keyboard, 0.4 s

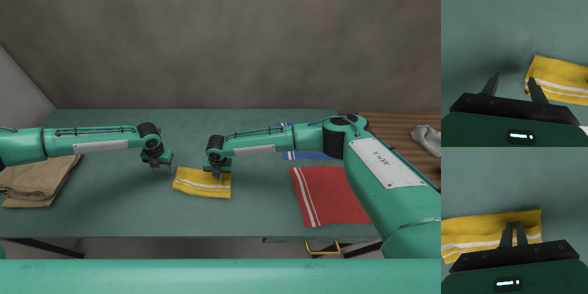R -11 687 402, 0 100 1, 100 0 -10, 10. L -244 643 415, 0 100 1, 99 0 -10, 62. Base. Head 0 50. Camera 1506, 0 77 64, 100 0 0

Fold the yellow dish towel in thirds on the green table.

R> d6 r13 s2 z7 L> d38 f3 s5 x8
